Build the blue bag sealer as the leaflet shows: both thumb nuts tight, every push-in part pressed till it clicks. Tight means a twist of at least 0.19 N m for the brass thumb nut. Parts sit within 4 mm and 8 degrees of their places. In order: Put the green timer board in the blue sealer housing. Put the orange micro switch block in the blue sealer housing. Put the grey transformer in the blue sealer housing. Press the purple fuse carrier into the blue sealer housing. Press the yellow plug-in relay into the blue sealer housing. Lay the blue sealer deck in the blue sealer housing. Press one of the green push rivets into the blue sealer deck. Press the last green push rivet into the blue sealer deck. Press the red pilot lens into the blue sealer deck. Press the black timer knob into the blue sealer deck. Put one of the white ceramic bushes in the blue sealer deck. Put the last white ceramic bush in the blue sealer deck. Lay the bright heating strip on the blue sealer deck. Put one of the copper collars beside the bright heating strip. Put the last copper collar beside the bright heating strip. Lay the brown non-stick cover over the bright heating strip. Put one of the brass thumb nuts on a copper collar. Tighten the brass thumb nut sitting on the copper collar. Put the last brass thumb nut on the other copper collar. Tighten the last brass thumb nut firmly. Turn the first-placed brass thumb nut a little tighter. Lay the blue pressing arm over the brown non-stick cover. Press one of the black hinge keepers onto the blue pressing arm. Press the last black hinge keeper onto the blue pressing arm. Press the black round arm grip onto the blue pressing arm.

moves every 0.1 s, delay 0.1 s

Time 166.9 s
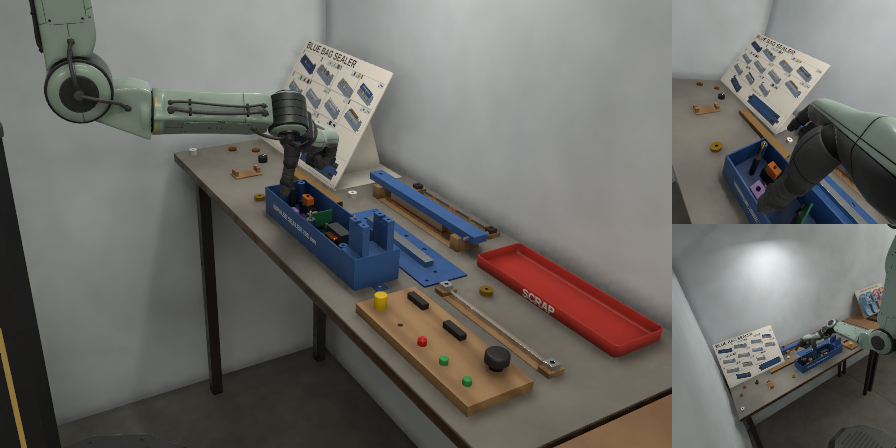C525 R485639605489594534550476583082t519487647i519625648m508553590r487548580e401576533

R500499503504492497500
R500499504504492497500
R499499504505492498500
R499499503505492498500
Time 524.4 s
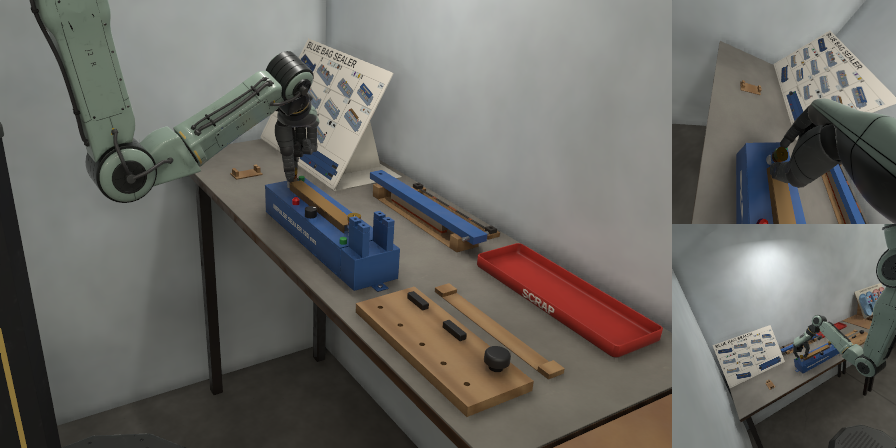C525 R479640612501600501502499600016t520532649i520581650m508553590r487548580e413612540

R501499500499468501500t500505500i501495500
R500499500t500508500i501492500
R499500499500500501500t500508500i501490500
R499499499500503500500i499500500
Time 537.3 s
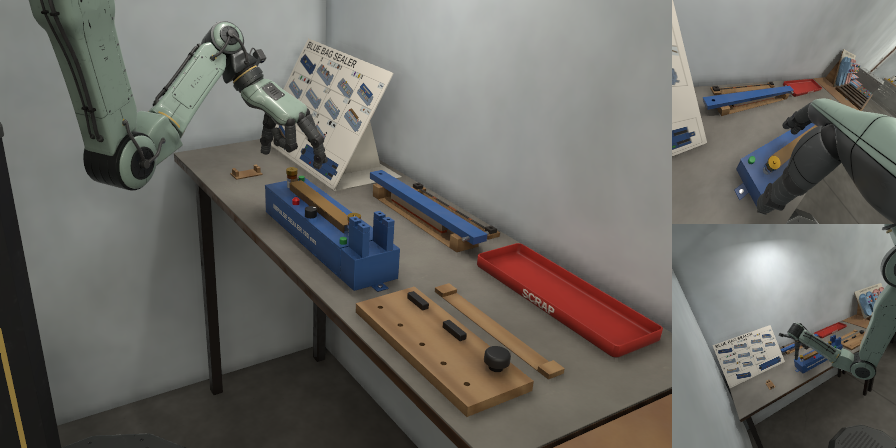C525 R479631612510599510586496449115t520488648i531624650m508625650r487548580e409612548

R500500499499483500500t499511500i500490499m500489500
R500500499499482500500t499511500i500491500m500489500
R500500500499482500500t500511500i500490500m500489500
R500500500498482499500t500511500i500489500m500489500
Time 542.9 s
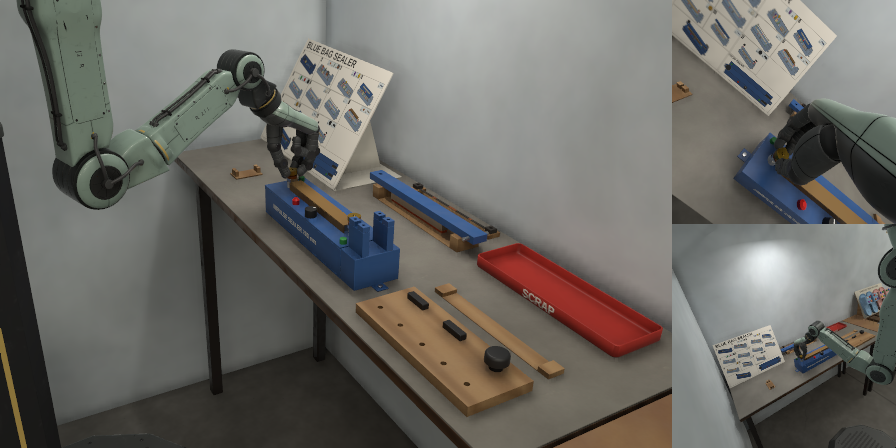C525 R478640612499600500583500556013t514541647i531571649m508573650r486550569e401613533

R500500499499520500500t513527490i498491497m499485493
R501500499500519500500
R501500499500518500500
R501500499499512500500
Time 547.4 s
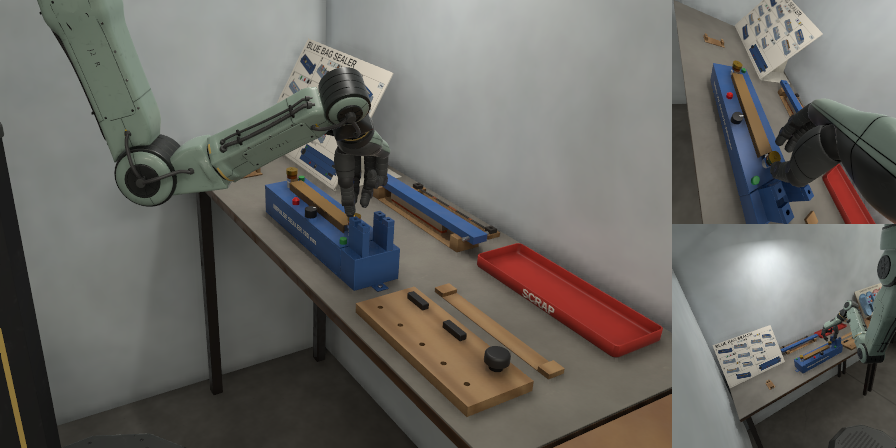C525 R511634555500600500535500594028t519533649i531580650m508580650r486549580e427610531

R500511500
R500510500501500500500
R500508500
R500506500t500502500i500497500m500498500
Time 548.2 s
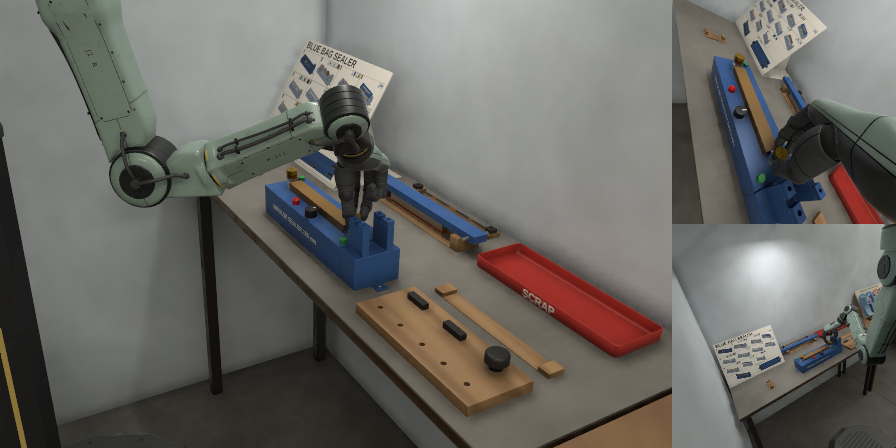C525 R511640555500600501535500594019t519537649i531575651m508575650r486549580e424610531

Rm500495500
Rt500506498i499494498m500498498
Rt502518494i499488496m500493496r500500497
Rt503528490i498483495m499489494
Rt503524492i498486496m499490496r500500496
R500500500500501500500t503521493i497487496r500500497
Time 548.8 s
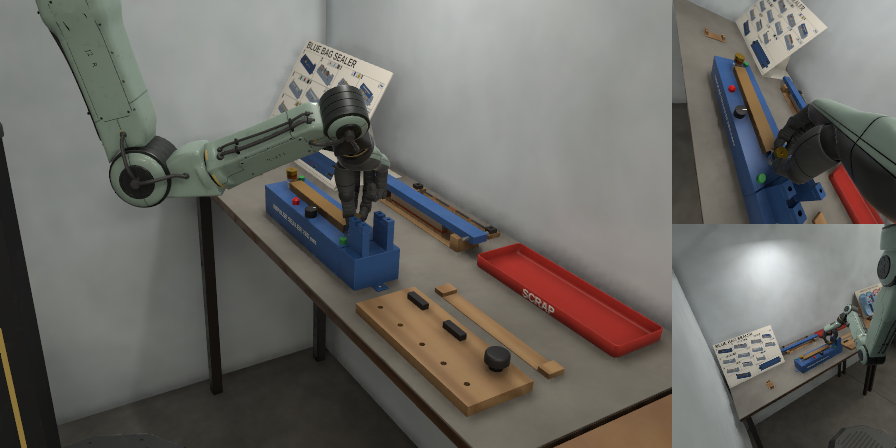C525 R511640555500600500535500594014t519540648i532573650m508573649r486549577e424610531

R500500500500508500500r500500497
R500500500500515500500r500500497
R500499500500518500500t503524492i497486495m500490496r500501497
R500500500499519500500t503521493i497488496m500492497r500501497
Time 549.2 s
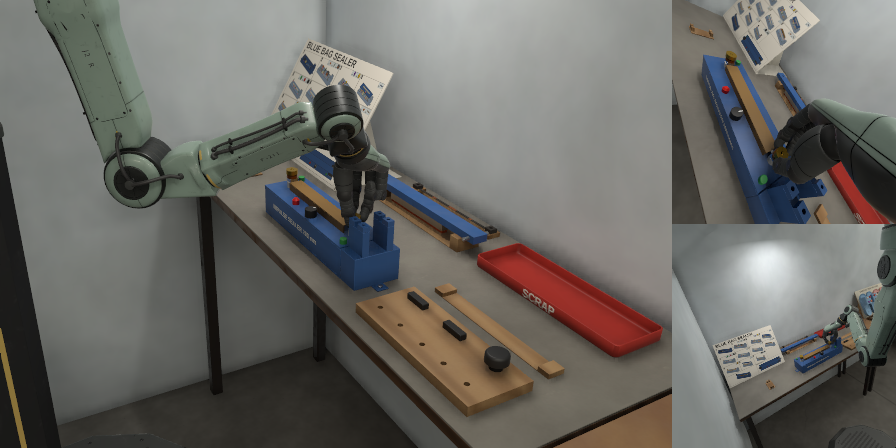C525 R511640555500600501545500589014t519540648i532573650m507572649r486549574e421611531

R500500500499519500500r500501497
R500500500500519500500r500501497
R500500500500519499500
R500500500500518499500m500491496r500501498
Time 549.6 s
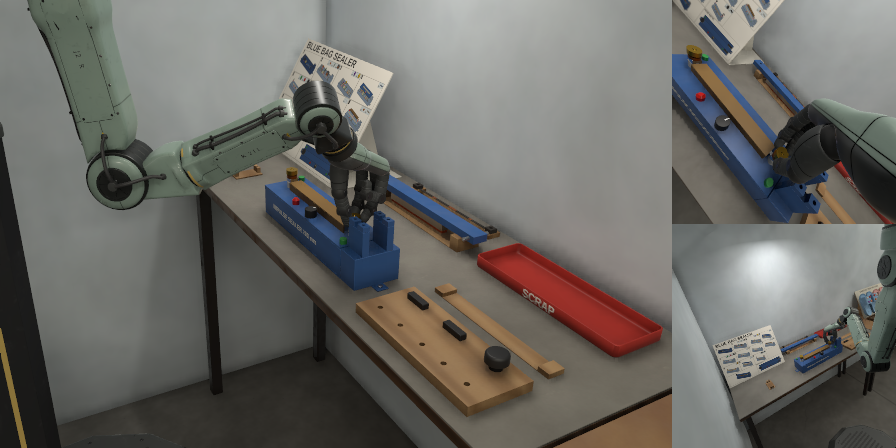C525 R511640555499600500569500572014t518539648i531573650m508572650r486550570e413612532

R500500500500518500500
R500500500500519500500
R500500500499519500500
R500500500499518500500
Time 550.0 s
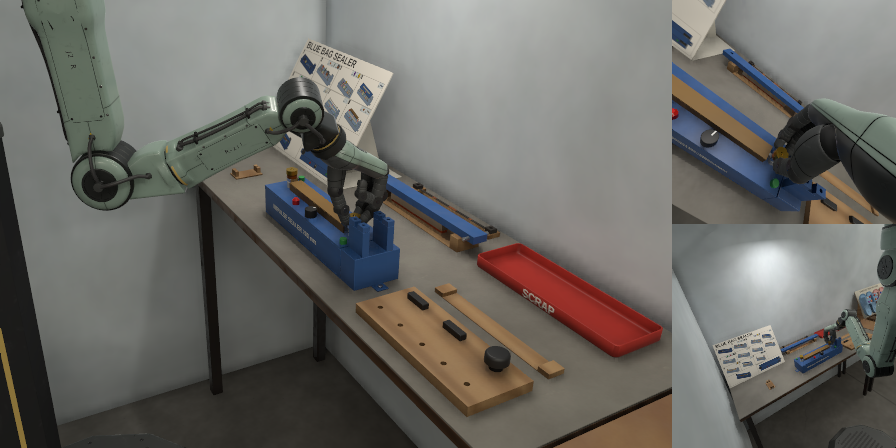C525 R511640555500600501587500549014t518539648i531573650m508572650r486551568e407613533

R500500500500518500500
R500500500500518500500
R500500500500511500500t506521493r500501499
hold
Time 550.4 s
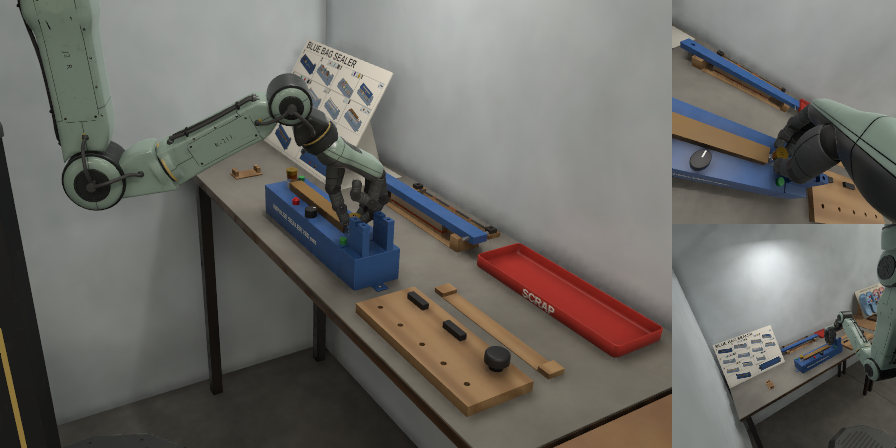C525 R511640555500600501597500523014t517539648i531573650m508573650r486551568e403613533

Rt507523492i498487495m499490495
Rt507526491i498485495m499488495
Rt505521493i498488496m499491496
Rt502507498i499497499m500497499
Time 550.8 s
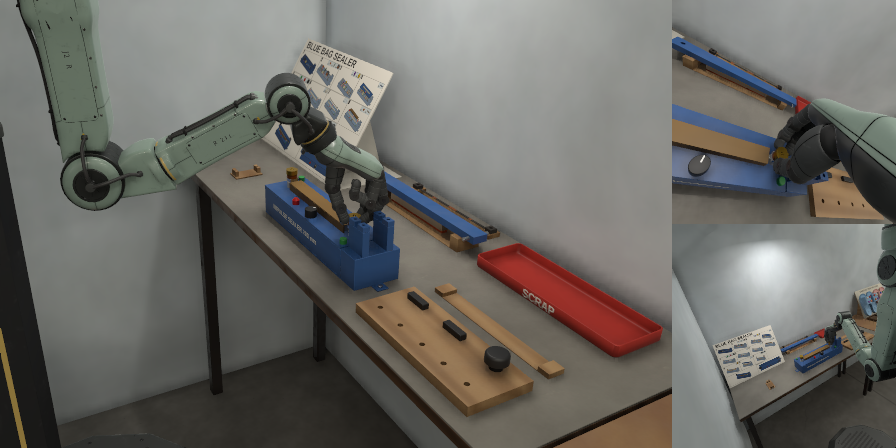C525 R510640555500600501598500521014t517540648i532572650m508572649r486552567e403613533

Rt500499500i499501500m501500500
Ri499501500m501501500
Rt500499500i499501500m500501500
Ri500501500m500501500
Rt500498500i500503500m500503500
Rt501494500i500507500m500507500r500498504
Rt502494500i500505500m500505500r500497507
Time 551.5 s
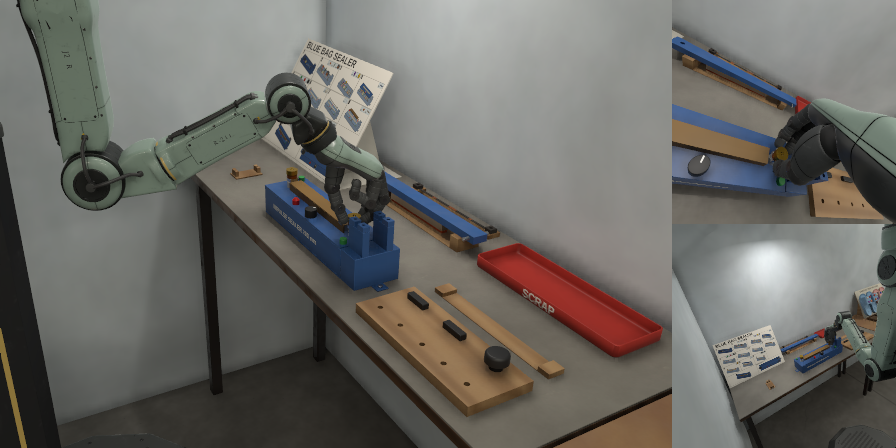C525 R511640555500600501598500521020t517537649i531576651m508575650r486552567e403613533

Rt502497500r500497509
R500500500500499500500i500500499r500498507
R500500500500492500500t501501500i500499499r500499505
R500500500500485500500r500500503
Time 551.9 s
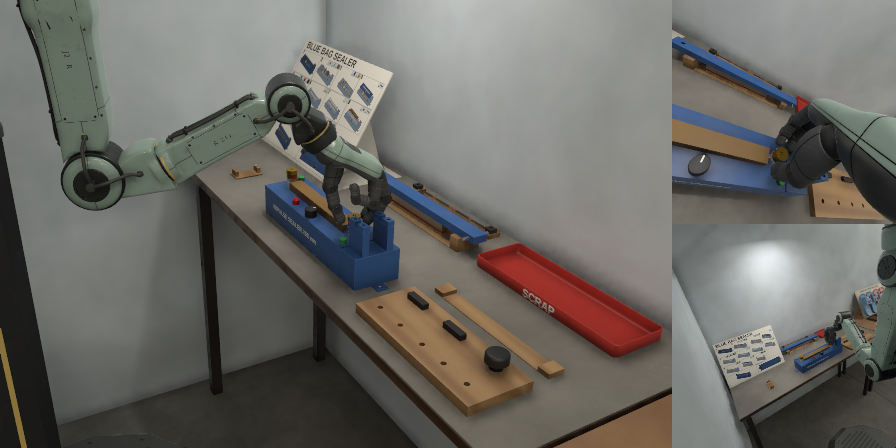C525 R511640555500600501598500521030t519532649i531580650m508580650r486548576e403613533

R500500499500482500500r500500502
R501500500500482500500
R501499500500481500500r500500501
R500499499500481500500
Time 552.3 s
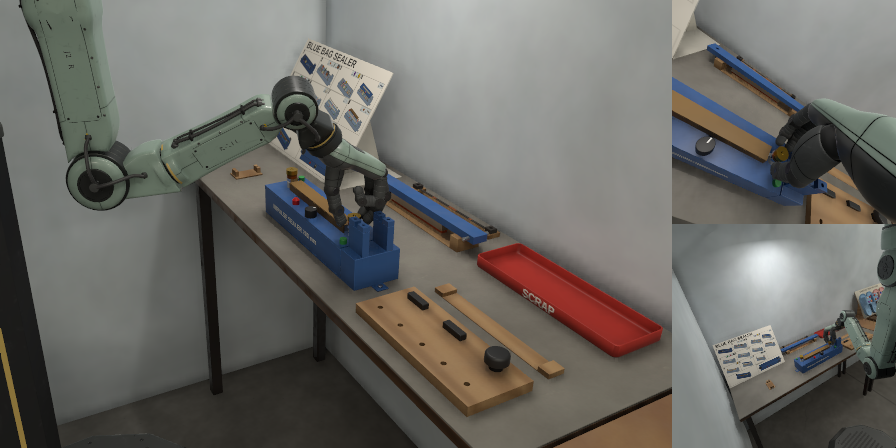C525 R511640555500600500589500545029t519532649i531580650m508580650r486548579e406613533

R500500499500482500500
R500500500500482500500
R500500500500482500500
R501500500501482500500
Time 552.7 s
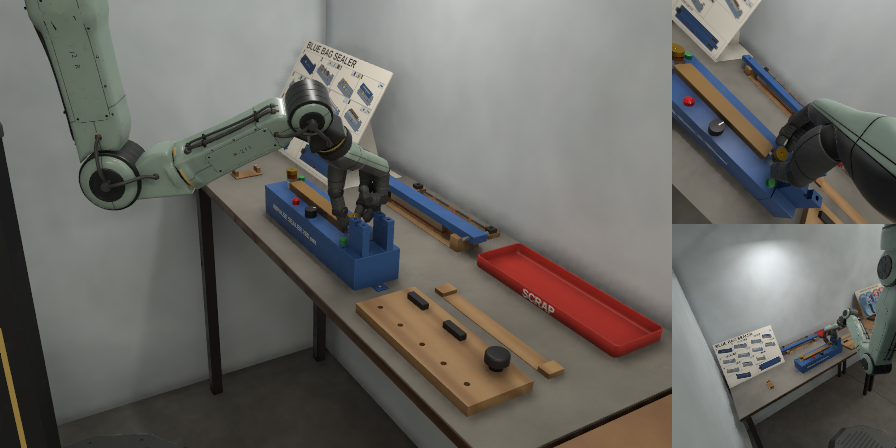C525 R511640555500600500572500569029t519532649i531580650m508580650r486548580e412613533

R501500499501481500500
R501500499500482500500
R500500500500484501500
R500499500500486501500t500502500i500499500m500498500
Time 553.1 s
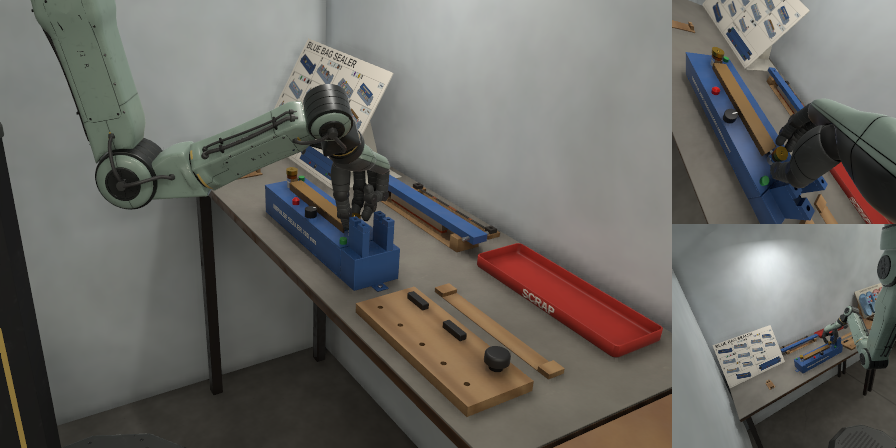C525 R511640555501600500550499587029t519532649i531580650m508580650r486548580e419612531

R500499500500490500500t500505500i500496500m500495500
R500500500500494500500m500495500
Rt500504500i500496500m500495500
Rt500504500i500496500m500495500
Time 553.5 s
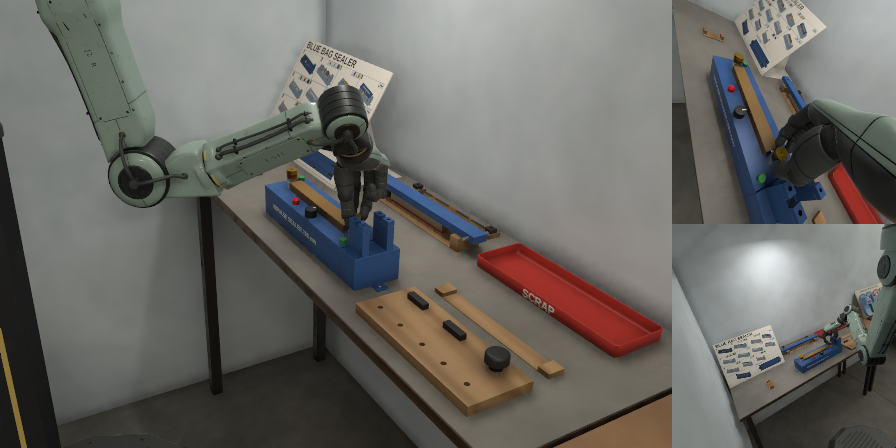C525 R511640555500600501535499594021t519536649i531577650m508576650r486548580e424611531

Rt500504500i500496500m500495500
Rt500501500i499500500m500499500
Rt501511496i499495498m499495497r500500498
Rt502522492i498490496m499490494r500500496
Rt503529488i498486495m499486493
R500500500500501500500t503527489r500500496
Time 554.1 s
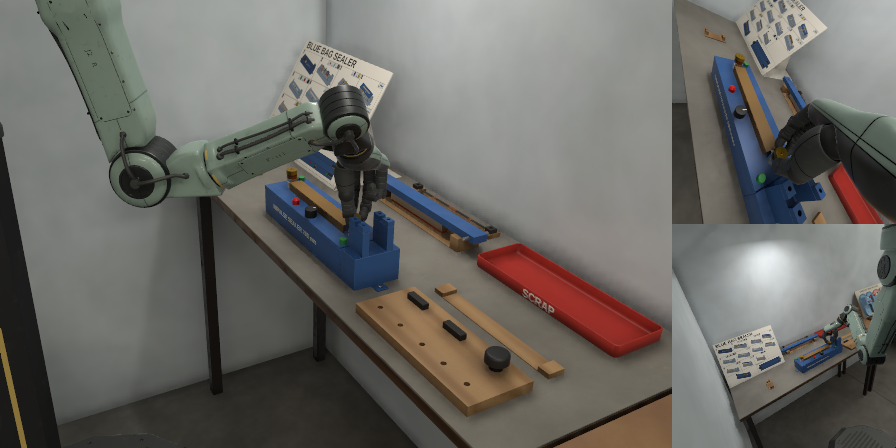C525 R511640555500600501535500594015t519540648i531574649m508573649r486548578e424610531

R500499500500508500500t503527490i498486496r500500497
R500499500500515500500r500500497
R500499501500518500500r500501497
R500500500500519500500t505527489m499486494r500501497
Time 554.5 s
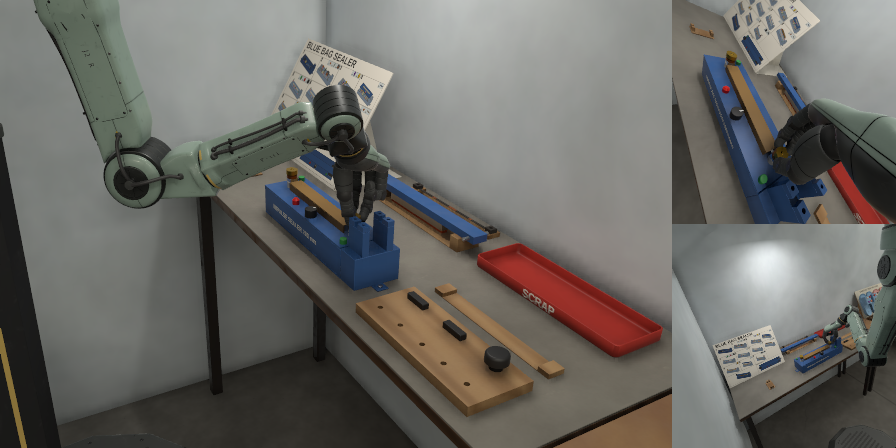C525 R511640555500600501545500589013t518540648i532573650m508572649r486548573e421611531

R500500500500519500500
R500500500499519500500t507527490r500501497
R500500500499519500500
R500500500500519500500
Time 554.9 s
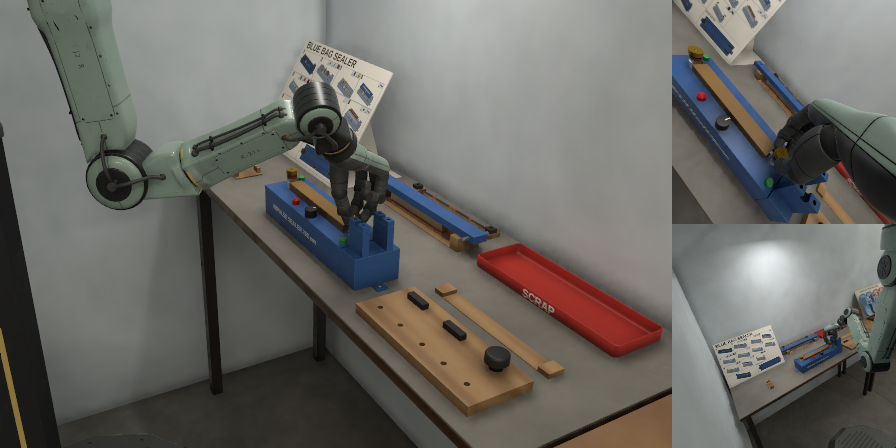C525 R511640555499600500569500573013t517540648i532572650m508573649r486549570e413612532

R500500500500519500500t508527489r500502498
R500500500500519500500
R500500500499519500500
R500500500499519499500
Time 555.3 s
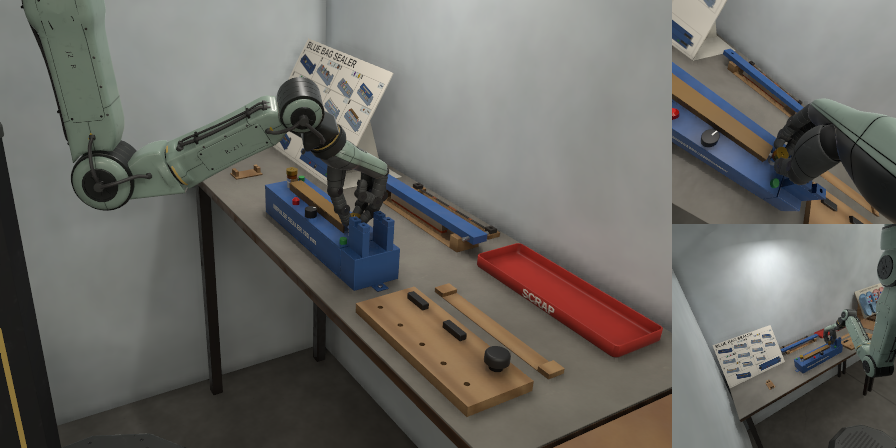C525 R510640555499600501587500550013t516540648i532572650m508573649r486552567e407613533

R500500500500519499500t510528489
R500500500500518500500
R500500501500511500500
Rt512527490i496487495m500489495
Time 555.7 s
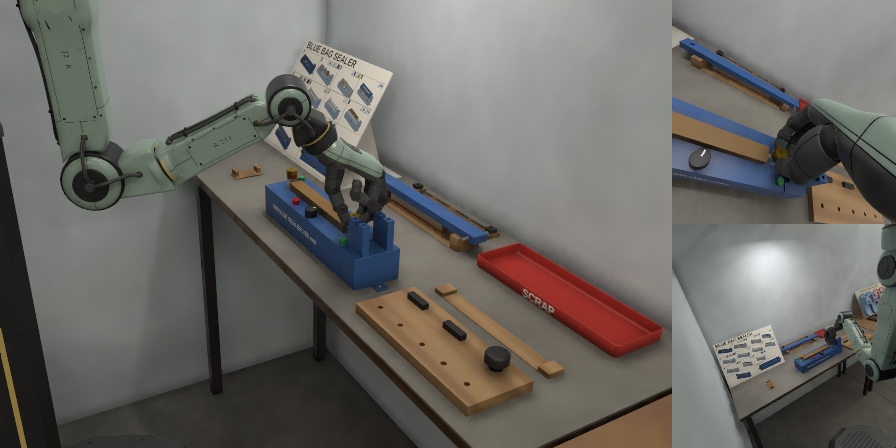C525 R510640555500600501597500523012t515541647i532572650m507570649r486552567e402613533

hold
hold
Rt507514496i498493498m500495498
Rt500501500i501500500m499500500
Rt500499500
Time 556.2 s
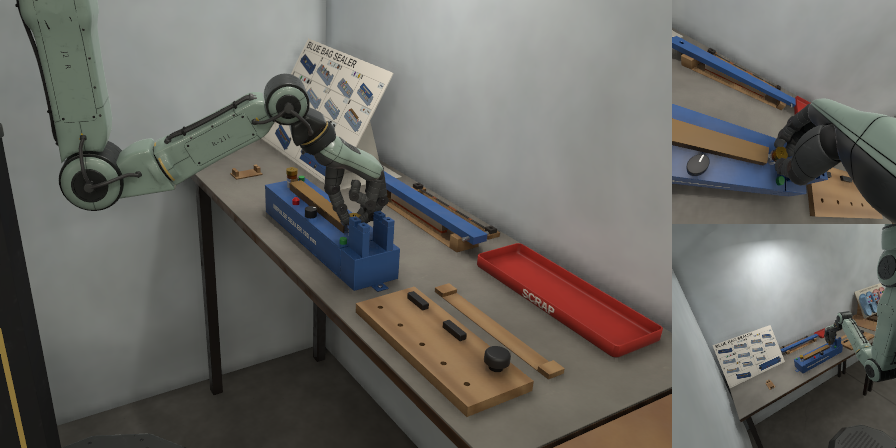C525 R511640555501600501598499521013t515540647i531573650m508571649r486552567e402613533

Ri501501500m500501500
R500500501t501500500
Rt501500500i500501500m501501500
Rt502496500i500505500m500506500r500500501
Rt504494500i499505500m500508500r500498505
Rt506494500m501509500r500499506
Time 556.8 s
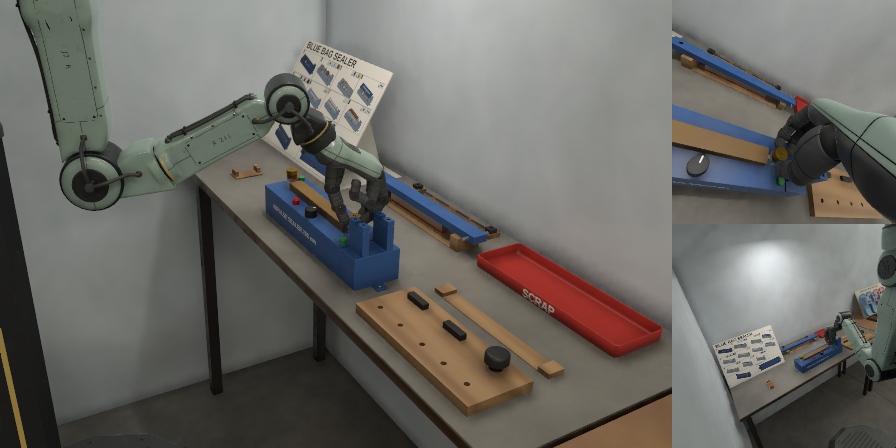C525 R511640555500600501598499520018t514537648i532575650m508573649r486552567e402613533

Rt504497501m501504500r500499506
R500500500500496501500m501501501r500499506
R500500500500488500500i499500500r500499505
R500500500500483500500t500501500m500499500r500498505
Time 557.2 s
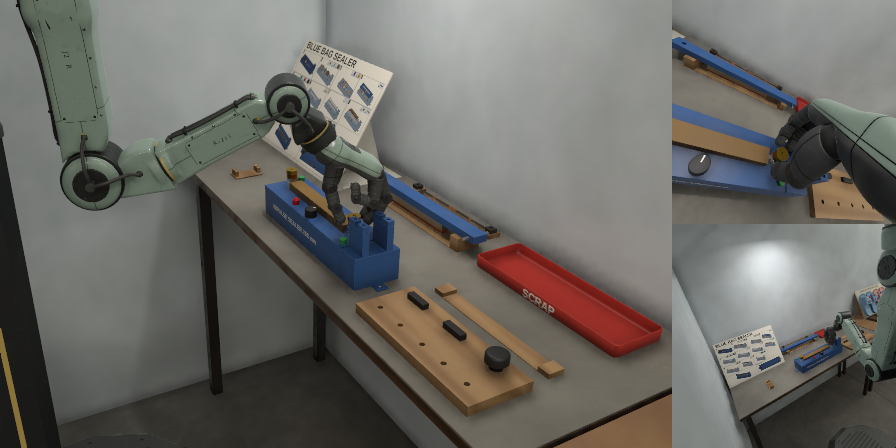C525 R511640555500600500597500523029t519532648i531579650m508581649r486550575e403613533

R500500499500482500500
R500500499500481500500
R500500500500481500500
R501500500500481500500
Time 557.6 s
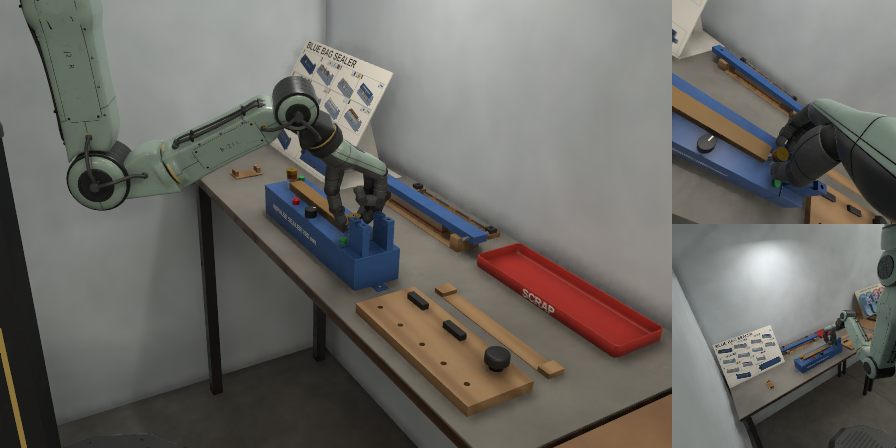C525 R510640555500600500587500549028t519532649i530579650m508580650r486548579e406613533

R501500499500482500500
R500499499500482500500
R500500500500482501500
R501500500500482501500
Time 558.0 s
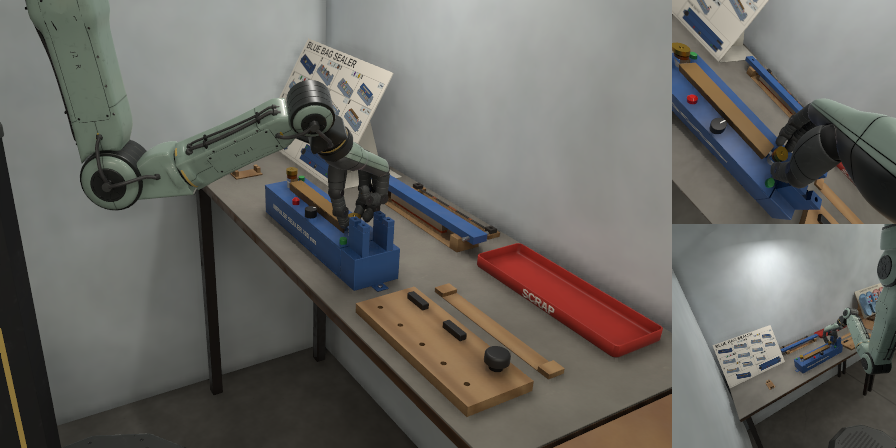C525 R511640555501600500570500572028t519532649i530579650m508580649r486548579e412613532

R500500499500481500500
R500500499500482500500
R500500500501485501500
R500500500501488501500t500503500i500497500m500497500
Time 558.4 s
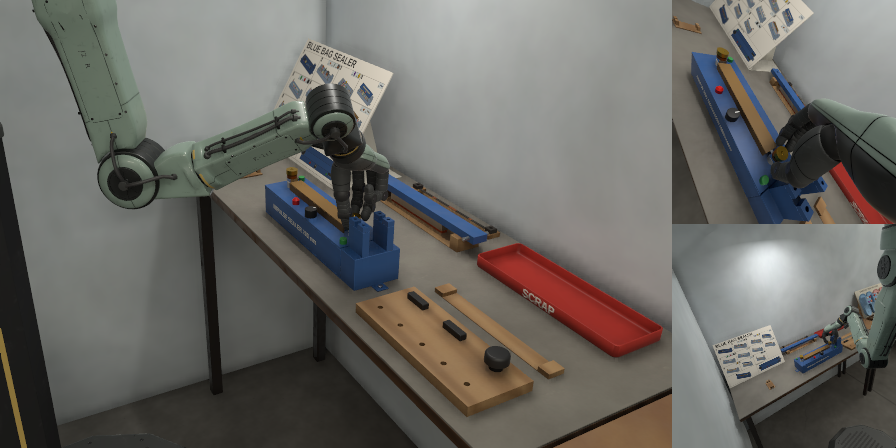C525 R511640555501600500547500588028t519532649i530579650m508580649r486548579e420611531

R501499500500492500500t500505500i500495500m500496500
Rm500496500
R500500500500499500500t500504500i500495500m500496500
Rt500504500i500499500m500496500
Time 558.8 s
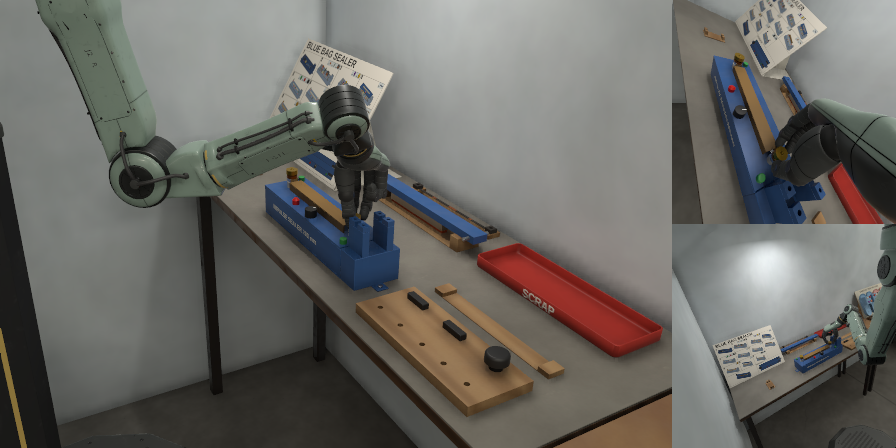C525 R511640555500600501535499594021t519536649i531576650m508576650r486548579e424610531

Rt500499500m500496500
Rt501505499i500496499m500498499
Rt502516495i499490497m499493497r500501497
Rt503526491i498485495m499489495r500500496
Rt502522493i498488496m499491496
R500500500500504500500i498487496m500491496r500500497
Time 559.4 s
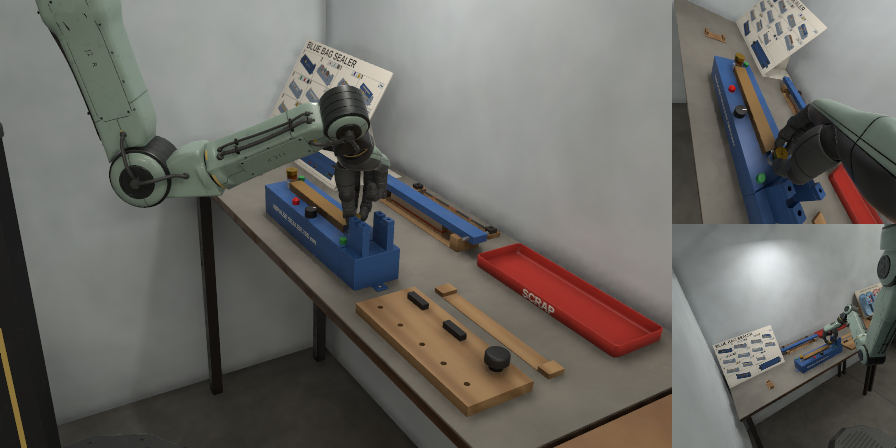C525 R511640555500600501534499594015t519539648i531574650m508573649r486549577e424610531

R499500500500512500500t503520493i498488496r500500497
R499500500500518500500r500500497
R499500500500519500500r500501497
R500500500500519500500t506523492i497488496m499489495r500501497
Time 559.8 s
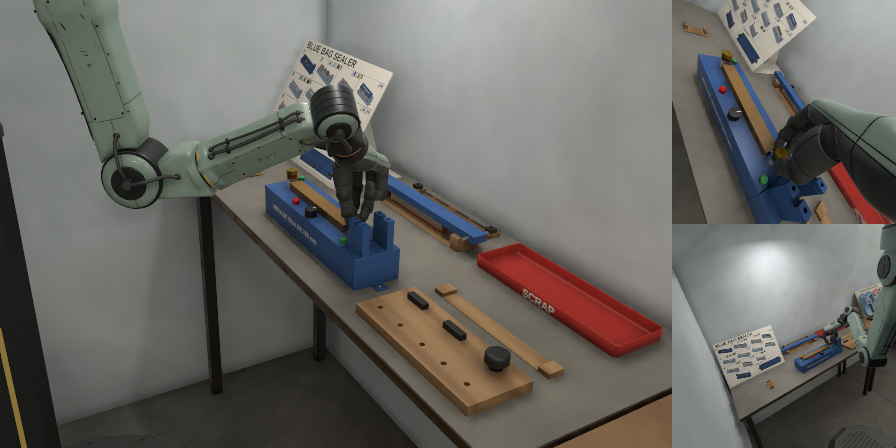C525 R511640555500600501549499587015t517539648i531573650m509574649r486548573e420611531

R500499501499519500500t507521493r500501497
R500499501499518500500t507519494i497489497m499490496r500501497
R500500500500518500500t508521493
R501500500500519499500t509524492i498489496m499488495r500501498
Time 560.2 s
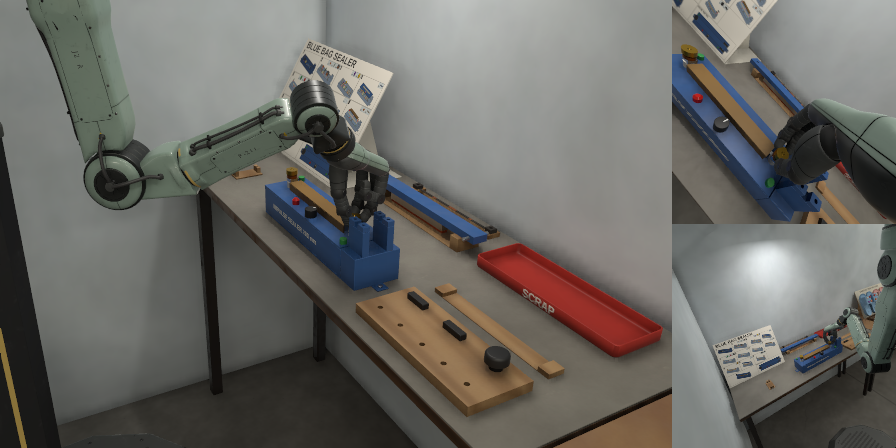C525 R510640555499600500571500570013t516540648i531571650m508573649r486550570e412613533

R501500499500519499500t509527490i498488495m499486494r500502499
R501500499500519500500t510528489i497488495
R501500499500519500500t511528490
R501499499499519500500
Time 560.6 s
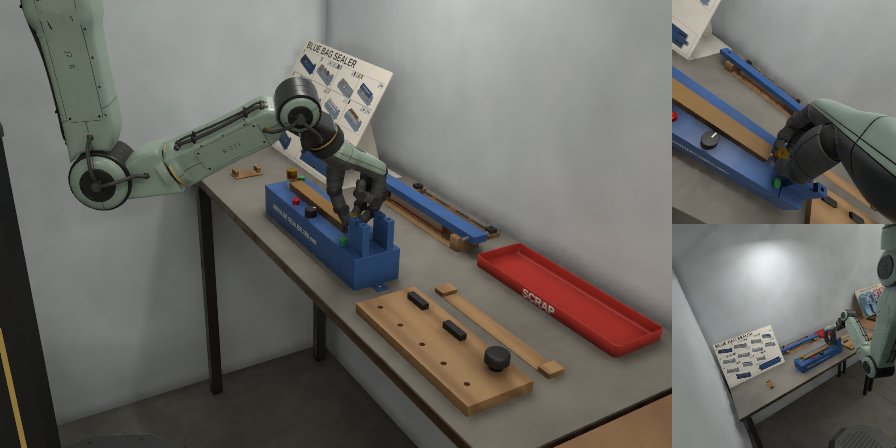C525 R510640555499600501588500547012t515541647i532570649m507573649r486552568e406613533

R501499499499520500500
R501500499500516499500t513527489m500485493
hold
hold
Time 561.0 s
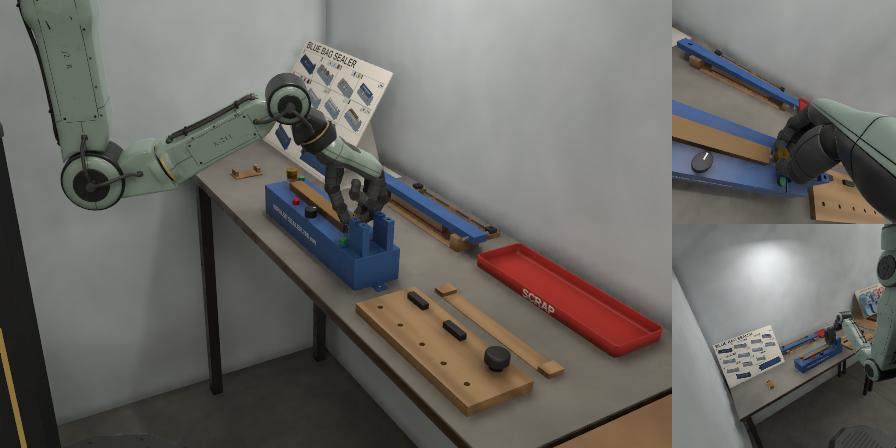C525 R510640556500600501597500522012t514541647i531570649m507574649r486552568e402613533

Rt515527489
hold
Rt508514496i498494498m499492497
Rt499500500i500499500m500499500
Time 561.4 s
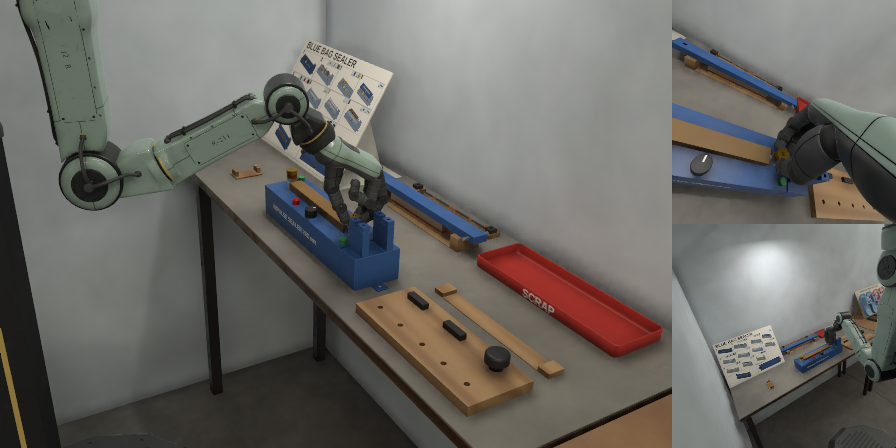C525 R510640556500600501598499522012t514541647i531570649m508574649r486552568e402613533

Ri500501500m500501500
Rt500499500
R501500498i500501500m500501500
Rt501500500i499501500m500501500
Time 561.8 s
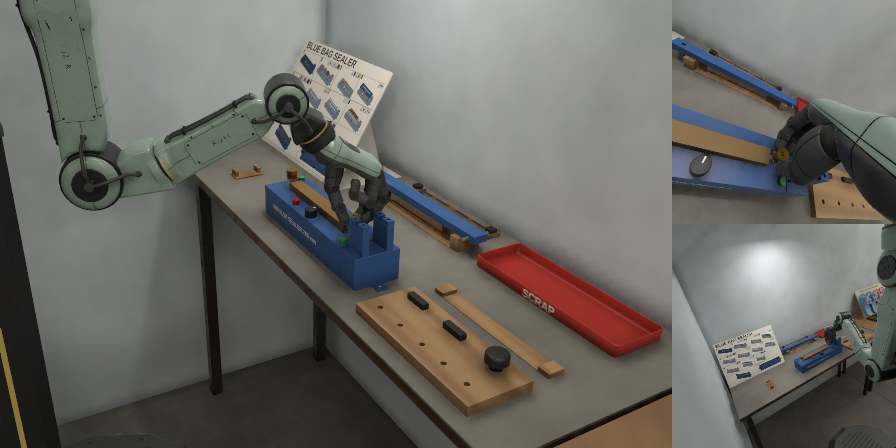C525 R510640556501600501598499521016t512538648i532572650m508576650r486552568e402613533

Rt502496500i499505500m500505500r500500501
Rt504494500i499507500r500498505
Rt506494501i499508500m500503500r500499506
Rt504497501i500504500r500499506
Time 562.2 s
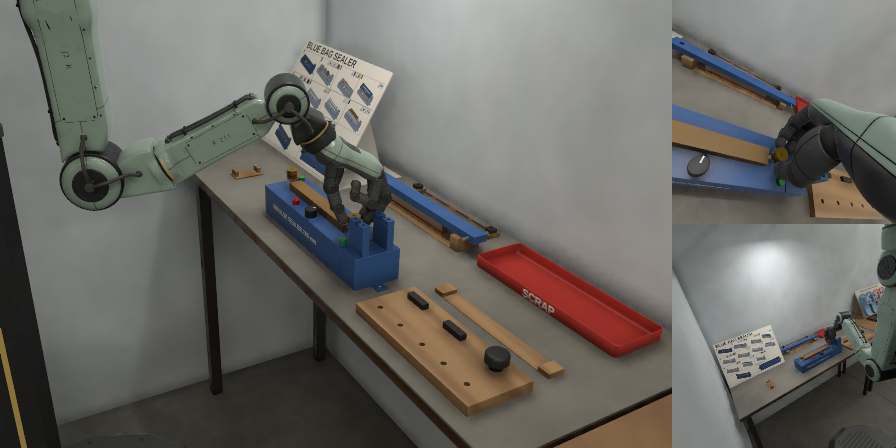C525 R511640555501600501598499521026t516534648i531578650m508580650r486551571e402613533

R500491500i500501500r500499506
R500475500500500501500t501501500i500499500r500498505
R504471506500499501500t501497500i500503500m500504500r500498504
R511482517500497500500t501493500i500507500m500507500
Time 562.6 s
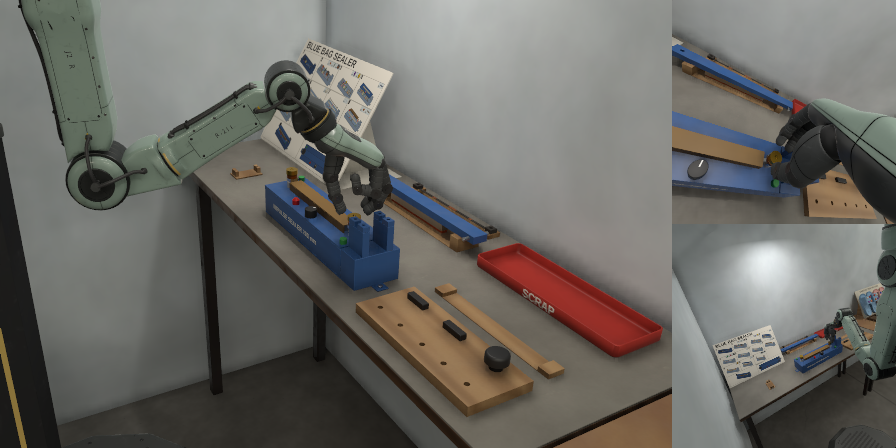C525 R511633555500600501598500521029t519532649i531580650m508580650r486549578e405613533

R520496528499496500500t500490500i500510500m500510500
R527508536500494500500t500492500r500500501
R530514542500493500500
R531515543500493500500
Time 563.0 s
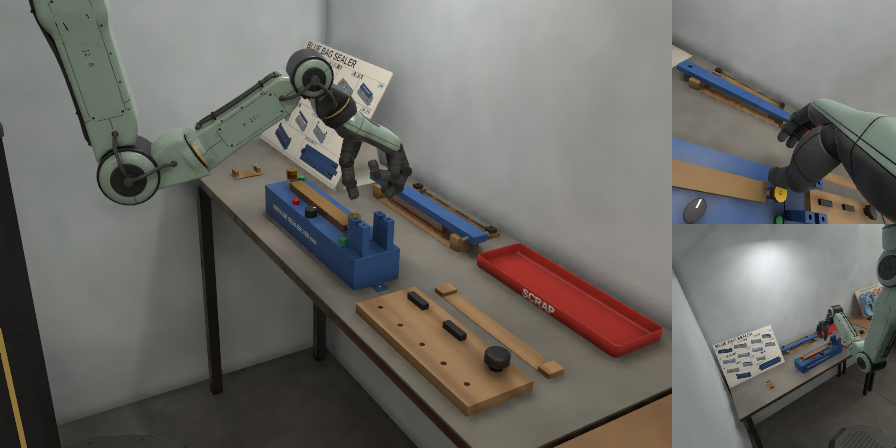C525 R520633569500600500596500528048t519523649i531590650m508590650r486548579e416612536

R531515542501493500500
R530515542501493499500
R530515542501493499500
R531515542501493499500
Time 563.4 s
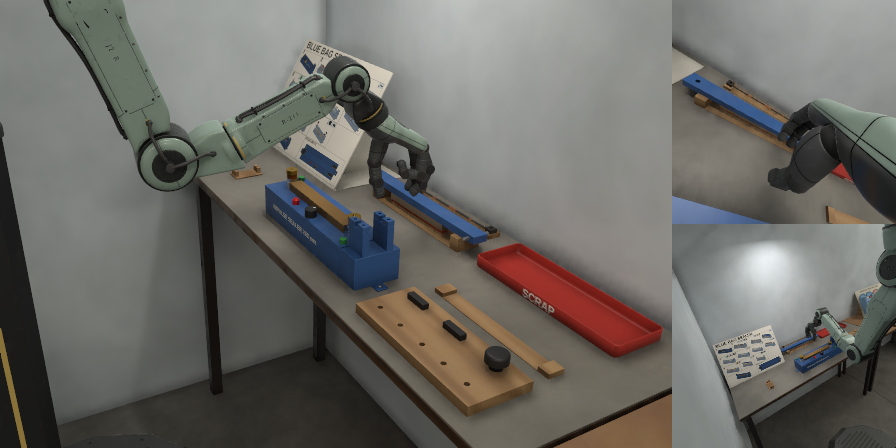C525 R534640588499600499592501538050t519522649i531591650m508591650r486548580e430609543

R529514540501493499500
R525512536501494499500
R519509527501496498500
R513506517501497498500
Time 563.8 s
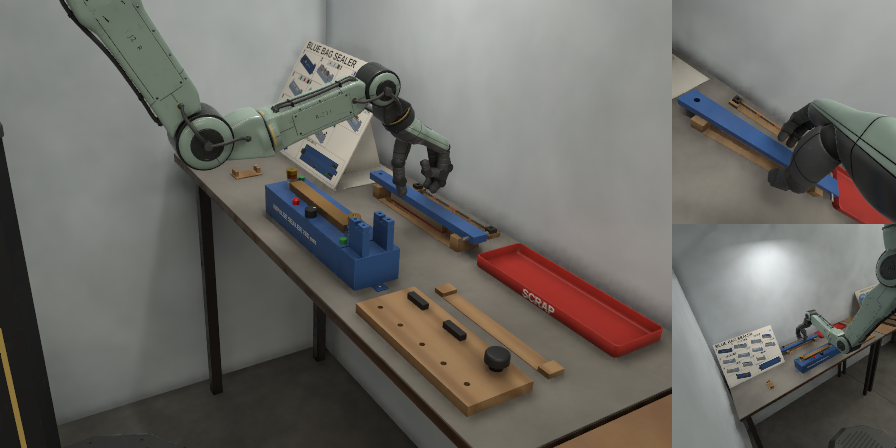C525 R546645605499600499588502547050t519522649i531591650m508591650r486548580e443602551

R507504509
hold
hold
hold
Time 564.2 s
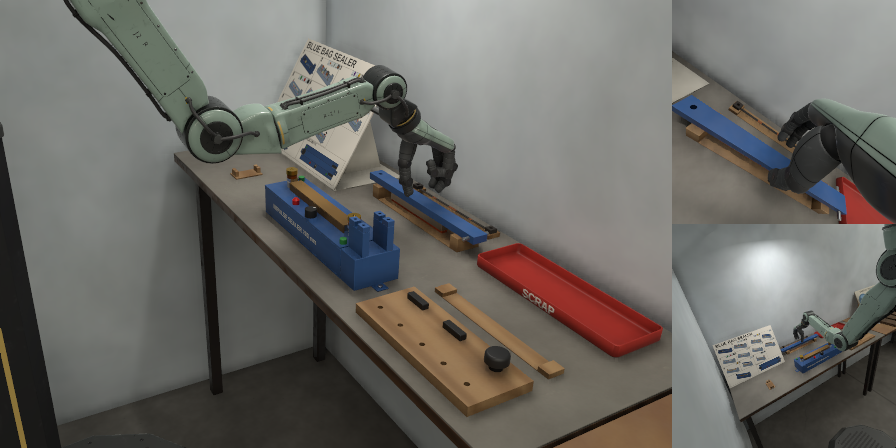C525 R548647608500600500587500549050t519522649i531591650m508591650r486548580e447600554

hold
hold
R500509500500499500500
R500518499
R500519499
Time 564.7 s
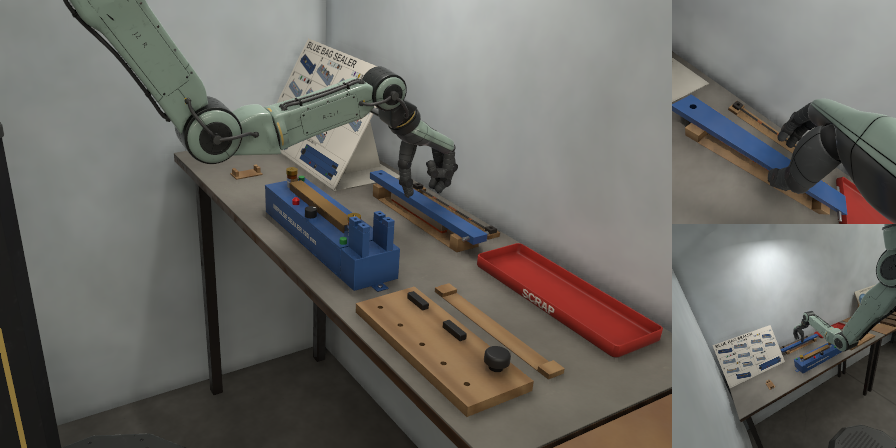C525 R548648608500600500587500549050t519522649i531591650m508591650r486548580e446600554

R500514500t500503500i500499500m500498500
R500509500t500507500i500495500m500495500
R499505500t500510500i500492500m500492500
R500502500t500511500i500490500m500490500
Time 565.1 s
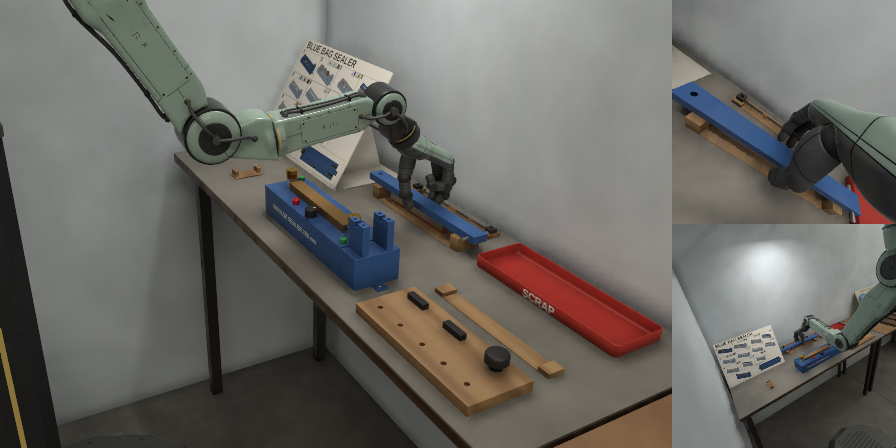C525 R548655608500600500587500550046t519524649i531589650m508589650r486548580e446600553

Rt500511500i500489500m500489500
Rt500501500i500500499m500499500
Rt502514496i499495498m500495497r500500498
Rt503528490i498489496m499488494r500500496
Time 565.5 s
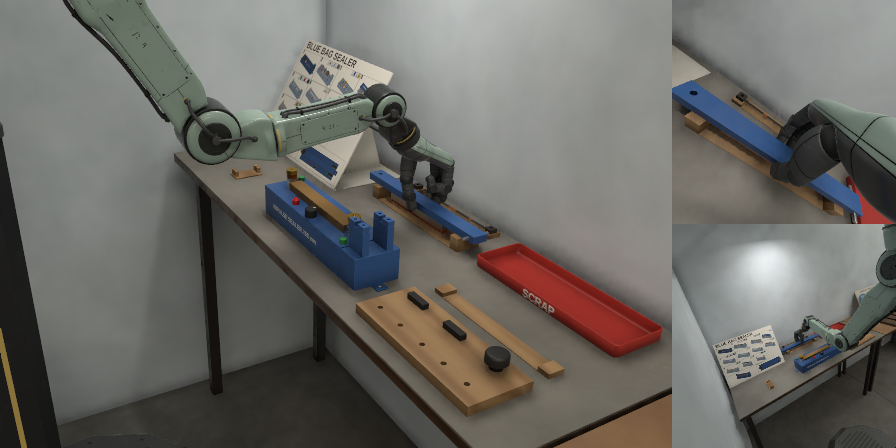C525 R549655608500600500587500550031t519532649i531581650m508581651r486548580e446600553

Rt504534487i498484496m499484493
Rr500500496
Rt504534487i498481495m499481493r500500497
Rr500500497
